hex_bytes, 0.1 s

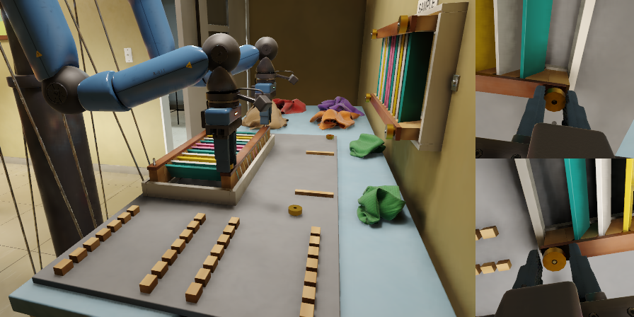R -31 228 640, 0 100 0, 28 0 96, 36. L 87 223 1041, -1 100 0, 32 0 95, 25. Base. Camera 328, -1 32 95, 100 3 0

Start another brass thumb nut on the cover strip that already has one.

8008008008008008009EB7F680B81D7FE7FE872FFF800800800
